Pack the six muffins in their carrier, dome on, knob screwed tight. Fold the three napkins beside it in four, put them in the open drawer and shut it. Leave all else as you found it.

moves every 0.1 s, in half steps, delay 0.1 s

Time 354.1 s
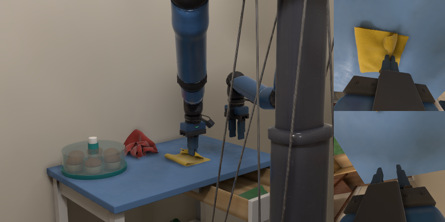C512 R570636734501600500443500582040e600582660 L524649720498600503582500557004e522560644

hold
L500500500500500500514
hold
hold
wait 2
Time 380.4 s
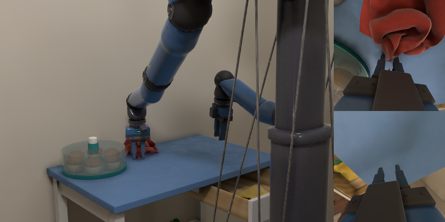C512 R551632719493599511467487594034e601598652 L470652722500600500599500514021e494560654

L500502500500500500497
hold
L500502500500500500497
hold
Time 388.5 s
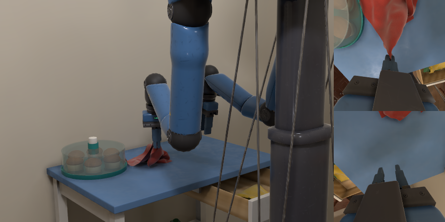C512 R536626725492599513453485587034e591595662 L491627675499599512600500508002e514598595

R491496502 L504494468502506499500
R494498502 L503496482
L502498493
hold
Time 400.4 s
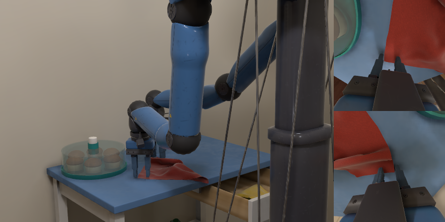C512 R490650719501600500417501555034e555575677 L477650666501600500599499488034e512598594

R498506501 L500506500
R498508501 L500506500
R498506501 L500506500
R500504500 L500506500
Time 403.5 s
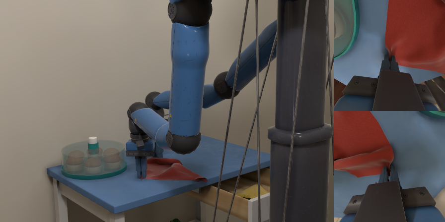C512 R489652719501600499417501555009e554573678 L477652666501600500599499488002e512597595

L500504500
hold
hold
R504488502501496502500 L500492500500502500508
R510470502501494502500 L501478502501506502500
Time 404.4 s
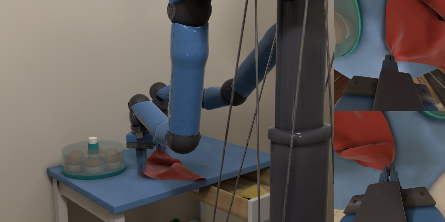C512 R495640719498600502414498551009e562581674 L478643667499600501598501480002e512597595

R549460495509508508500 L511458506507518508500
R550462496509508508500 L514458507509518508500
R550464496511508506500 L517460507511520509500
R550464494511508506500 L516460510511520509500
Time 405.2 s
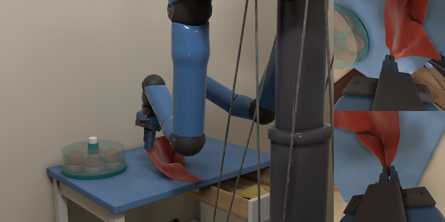C512 R517623716486597519422478558009e585594661 L484624670488598517586519453002e516598590

R550472481508512509500 L521468497508520512500
R551474477506514510500 L521470497506520513500
R551476474506514510500 L524472495506520513500
R550478472506514510500 L525474492506520513500
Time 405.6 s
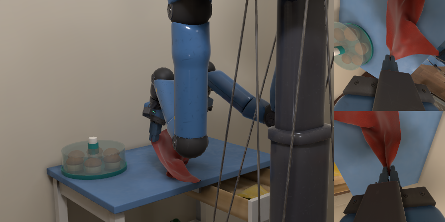C512 R529617711481595526430468564009e596597653 L489618669481595525576530442002e517598586

R550478472506514510500 L526474490506522513500
R550476472505514509500 L525476489505520512500
R544478475507512508500 L523476490506518510500
R540482479507510508500 L520480493505516509500
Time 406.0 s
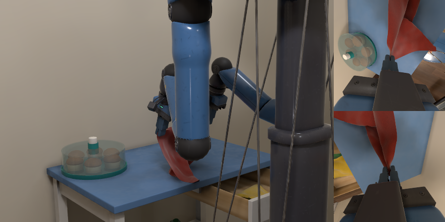C512 R540612705477592533440460569009e607598644 L495612667477592533562540433002e519598580

R532486482504508507500 L517484496504512507500
R524490487501506504500 L512488495502510506500
R510496494501504502500 L506494498
hold
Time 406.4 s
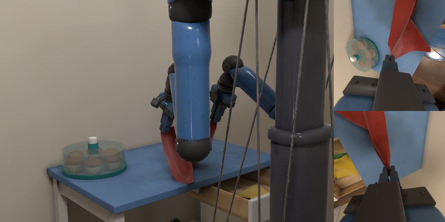C512 R545609702475590536445456571009e613598639 L498609666476590536555544429002e519598577

hold
hold
hold
R500498500
R500490500e500492500 L500492500e500492500
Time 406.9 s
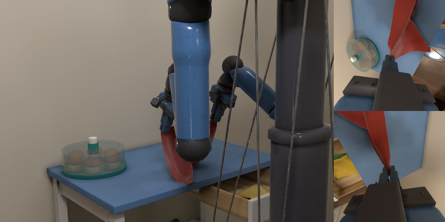C512 R545609702475590536445456571009e613598639 L498609666476590536556543429002e519598577

R500476500e500476500 L500476500e500476500
R500462500e500464500 L500462500e500464500
R502452499e497460503 L500452500e498460504
R502450499e495460504 L500450500e500460506
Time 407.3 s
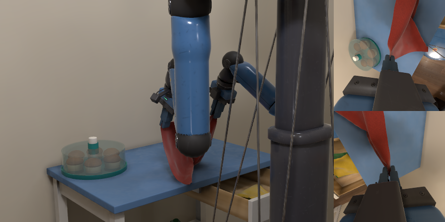C512 R545603702475590536445456571009e613591640 L498603666476590536556543429002e518591578

R500456500e498460501 L500456500e498460501
R498460501e500460500 L500460500e499460498
R500460500e500460500 L500460500e500460497
R500460500e500460500 L502460499e499460498
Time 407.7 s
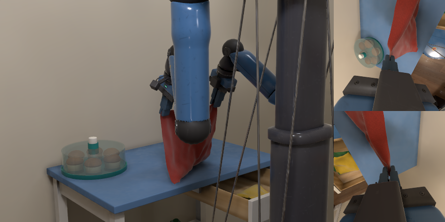C512 R545593702475590536445456571009e612582640 L498593666476590536556543429002e518582578

R500460500e500460500 L502460499e499460498
R500466500e503460497 L500466500e500460494
R500476500e506462495 L500476500e501462492
hold
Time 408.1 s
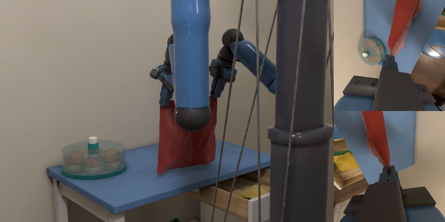C512 R545585702475590536445456571009e613573640 L498585666476590536556543429002e519573577

hold
hold
hold
hold
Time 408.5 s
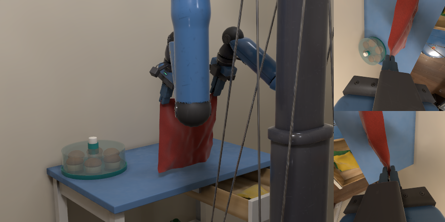C512 R545584702475590536445456571009e613573639 L498585666476590536556543429002e519573577

hold
hold
hold
hold
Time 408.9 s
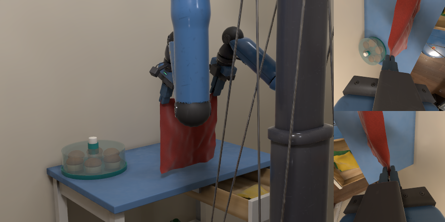C512 R545584702475590536445456571009e613573640 L498584666476590536556543429002e519573577

hold
hold
hold
hold
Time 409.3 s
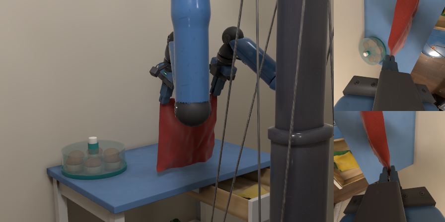C512 R545584702475590536445456571009e613573640 L498584666476590536556543429002e519573577

hold
hold
hold
hold
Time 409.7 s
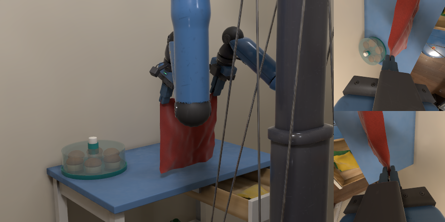C512 R545584702475590536445456571009e613573640 L498584666476590536556543429002e519573577

hold
hold
hold
hold
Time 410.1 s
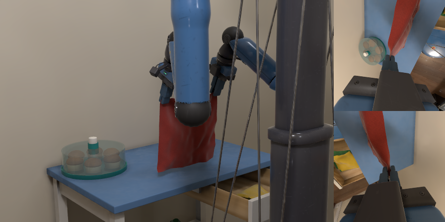C512 R545584702475590536445456571009e613573640 L498584666476590536556543429002e519573577

hold
hold
R492500512499500498500 L491500511
R484500524497500497500 L481500524497500500500
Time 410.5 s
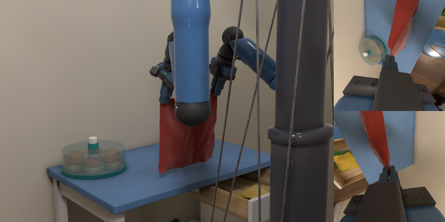C512 R545584702475590536445456571009e613573640 L498584666476590536556543429002e519573577

R476502537495500497500 L473502536495500497500
R471502546495500497500 L470504545493500495500
R468502549495500497500 L467502547495500497500
R470502548495500497500 L467500547495500497500
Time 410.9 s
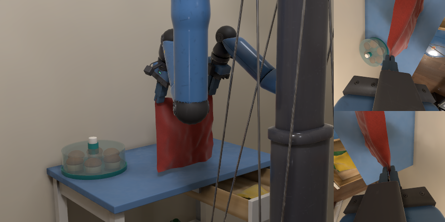C512 R539585711478592533444460573009e602573649 L492585675478592532557539427002e517573591

R470500545495500497500 L469500543495500497500
R470500545495500497500 L470502542495500497500
R470500545495500497500 L469502543495500497500
R468500546495500497500 L467500545495500497500
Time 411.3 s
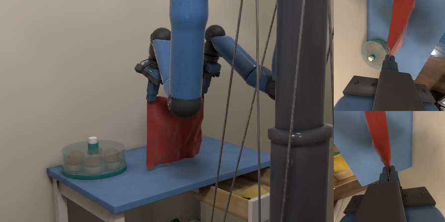C512 R532586722480594528443465574009e592571659 L484586685480594528558534426002e513571603

R470502548495500497500 L468500546496500495500
R470502548496500495500 L468502546496500495500
R470500545496500495500 L467502545495500497500
R470498545495500497500 L469500543495500497500
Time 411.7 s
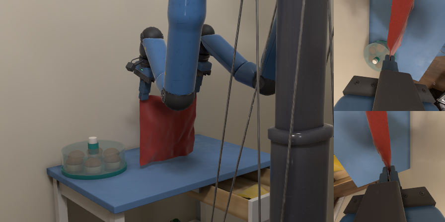C512 R525586732483596524442471576009e583567669 L477586695484596524559529424002e508567615

R473500542495500497500 L472500541495500497500
R476500537496500498500 L475500535496500498500
R481500527497500497500 L481500527499500498500
R489500518 L487498519499500498500
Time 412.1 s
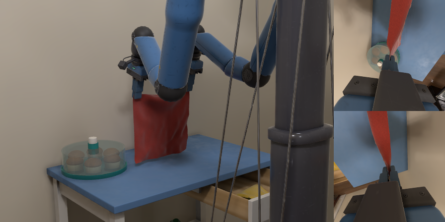C512 R519586741486597520441475577009e577562677 L471587704486597520559525423002e503563624

R494498508500500500500 L494498508
L498498501
hold
hold
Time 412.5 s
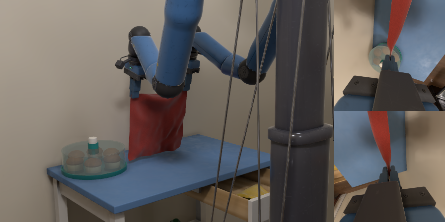C512 R518587743486597520441476577009e576561678 L470587706486597520559524423002e503562625

hold
hold
hold
hold
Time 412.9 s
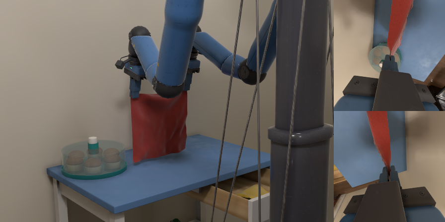C512 R518586743486597520441476577009e576561678 L470587706486597520559524423002e503562625

hold
hold
hold
hold
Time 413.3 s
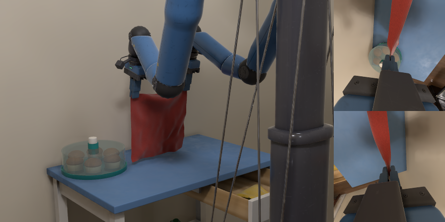C512 R518586743486597520441476577009e576561678 L470587706486597520559524423002e503562625

hold
hold
hold
hold
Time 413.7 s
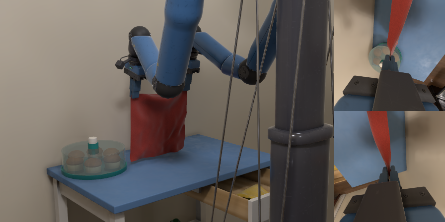C512 R518586743486597520441476577009e576561678 L470587706486597520559524423002e503562625

hold
hold
hold
hold
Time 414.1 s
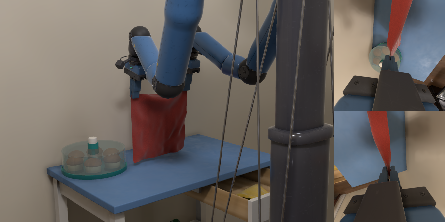C512 R518586743486597520441476577009e576561678 L470587706486597520559524423002e503562625

hold
hold
hold
hold
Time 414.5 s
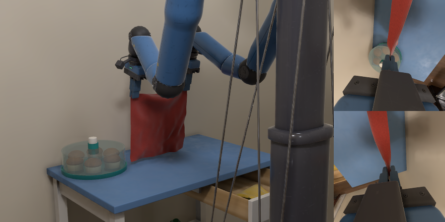C512 R518586743486597520441476577009e576561678 L470587706486597520559524423002e503562625

hold
hold
hold
hold
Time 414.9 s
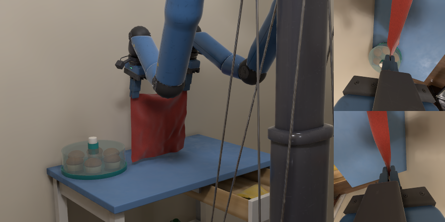C512 R518586743486597520441476577009e576561678 L470587706486597520559524423002e503562625

hold
R508510491499500498500 L508510491499500498500
R515524481 L515524481
R522534473496500498500 L522534473496500498500
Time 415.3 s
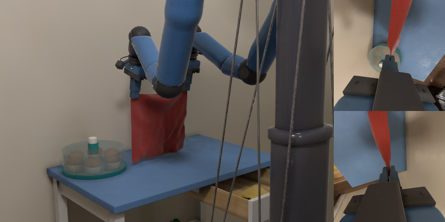C512 R519588742487597519441477577009e577562676 L471588704487597519560523423002e504563623

R526540466495500497500 L526538466495500497500
R528542462495500497500 L527540464
R528540462 L528540462497500497500
R528538462497500497500 L528540462495500497500
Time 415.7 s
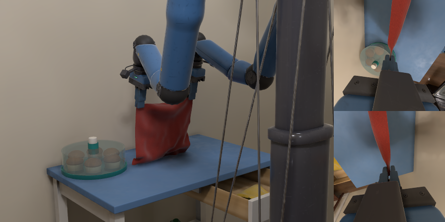C512 R524596735489598516440480578009e582566671 L475596698488598517560520423002e506566617

R527538461495500497500 L527540461495500497500
R525540462495500497500 L527538461497500497500
R527540464 L528538462497500497500
R528538462497500497500 L528538462495500497500
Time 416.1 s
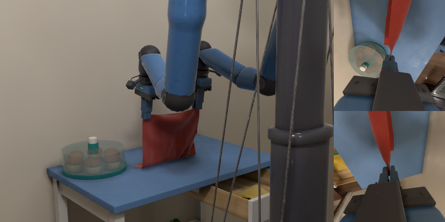C512 R531606726491599513440484578009e590570662 L482606688491599514560516422002e511570606

R528538459495500497500 L528538459495500497500
R528536459496500498500 L528536459
R530534458496500498500 L528534459497500497500
R531532457496500495500 L530532458495500497500
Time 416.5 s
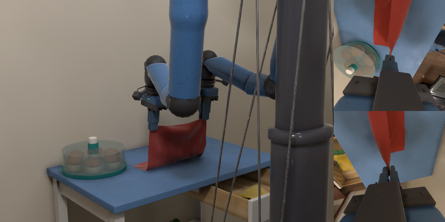C512 R537614717493599510440487579009e597572654 L489614680493599511561513422002e514572597

R531532457496500495500 L531532457495500497500
R530530455495500497500 L530530455495500497500
R530526455495500497500 L530526455496500495500
R528524459496500498500 L530524458496500495500
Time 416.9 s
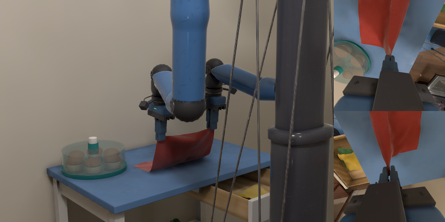C512 R544621707495600507439492579009e604573647 L495621670495600507561508421002e517573588

R527522464496500498500 L525520462
R520516472 L519516470497500500500
R514510480499500498500 L514512480496500498500
R506506489 L508506491
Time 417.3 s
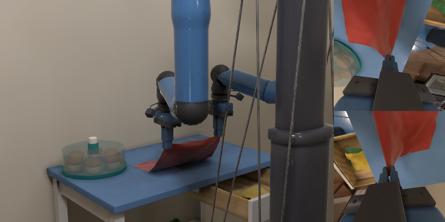C512 R549625700497600505439494579009e609573642 L501625662497600505561506421002e518573582

hold
hold
hold
hold
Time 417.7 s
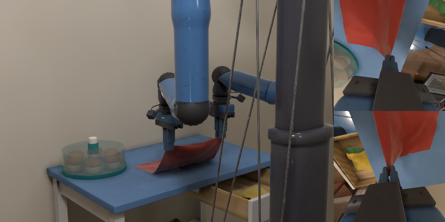C512 R550626699497600504439495579009e609573642 L501626662497600504561504421002e518573581

hold
R491500511 L489502509
R482502521499500498500 L479504521
R471504531497500497500 L470504529499502498500
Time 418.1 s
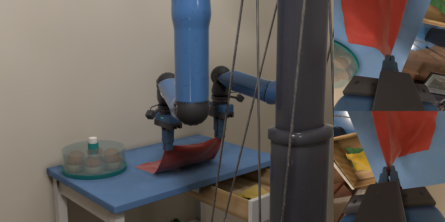C512 R548626701497600504439495579009e607573645 L499626664497600504561504421002e518573584

R465506536496502498500 L462506536497502497500
R465510539 L461508537496500498500
R465512539499500498500 L462510536497500500500
R468514536497500497500 L466514535
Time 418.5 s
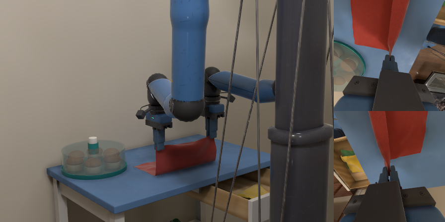C512 R540629710499600502440498580009e598572653 L491628672499600501561501421002e515573595

R469518535 L469518535499500498500
R472524535 L471522536
R472526535500500500500 L471526536
R474530534 L474532534500500500500
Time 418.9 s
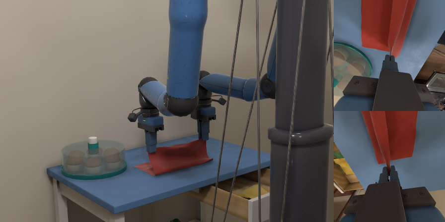C512 R533634718500600500440500580009e590570661 L484634680500600500561500421002e511571604

R475534529500500500500 L474534531
R478536527 L477536528
R480538526 L480540526
R482538521 L483538523
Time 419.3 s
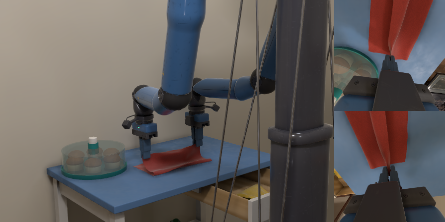C512 R528642724500600500440500580009e583567669 L479642686500600500561500421002e507568613

R486534517 L485534519
R491526514 L491526514
R494518511 L494518508
R498508504 L497510503
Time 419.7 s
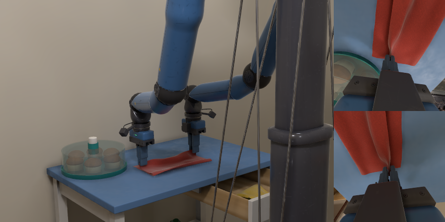C512 R526649727500600500440500580009e578564674 L476649690500600500561500421002e504565619

R500500500 L500502500
hold
hold
hold
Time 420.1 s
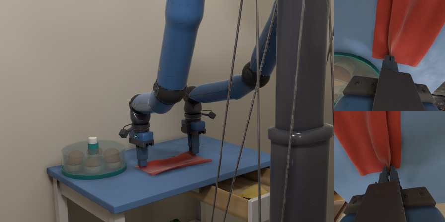C512 R526649727500600500440500580009e578564674 L476649690500600500561500421002e504565619

R500502500500502500500 L492500509500504500500
R500502500500506500500 L486500517500506500500
R500500500500506500500 L488500516500506500500
R500500500500504500500 L492500512500504500500
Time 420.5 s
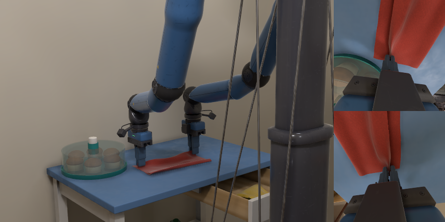C512 R526649727500600500442500582009e578563674 L474649692500600500558500419002e503564622

L495500507
L498500501500502500500
hold
hold
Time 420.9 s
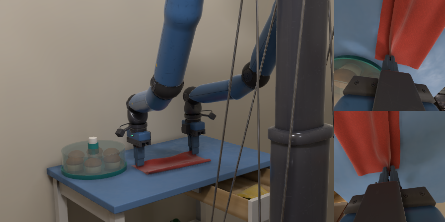C512 R526649727500600500443500582009e578563674 L473649693500600500557500418002e501562624

hold
R500500500500500500515 L500498500500500500518
hold
hold
hold
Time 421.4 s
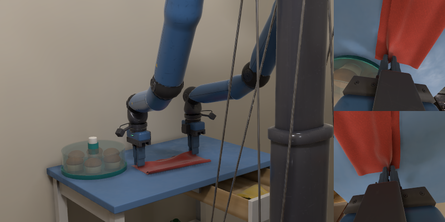C512 R526649727500600500443500582009e578563674 L473649693500600500557500418020e501562624

hold
hold
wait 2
L498500501
R494500508 L495500510
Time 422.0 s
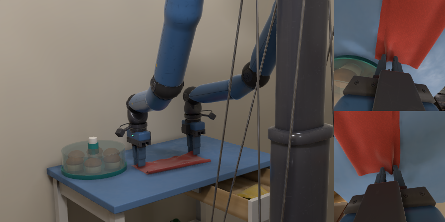C512 R526649727500600500443500582024e578563674 L473649693500600500557500418020e501562624

R487500519 L489498518
R484498524 L486500520
R484498524 L484500522
R483498523 L484500522
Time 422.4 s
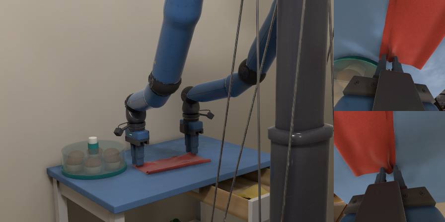C512 R523649731500600500443500582024e573559679 L471649697500600500557500418020e498558630

R484498522 L487498519
R489496515 L491496514
R495492510 L494492508
R498482504 L497482503
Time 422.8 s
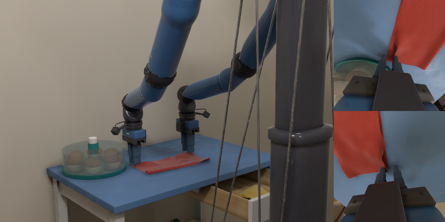C512 R520649736500600500443500582024e569555684 L468649701500600500557500418020e496554635

R500472500 L500472500
R500466497 L502466499
R500464497 L502464499
R502478499 L502476499
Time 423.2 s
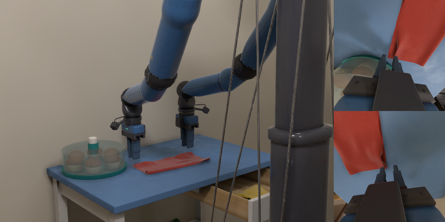C512 R520643736500600500443500582024e572558681 L468643701500600500557500418020e498557631

L500492500
hold
R498500501
hold
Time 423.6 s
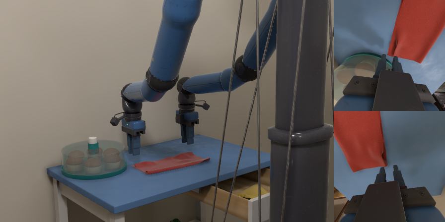C512 R520641736500600500443500582024e572558681 L468641701500600500557500418020e498557631

hold
R502498496500510500511 L505486488500494500540
R505498493500520500500 L509472477502486499500
R508498488500528500500 L514460467503480497500
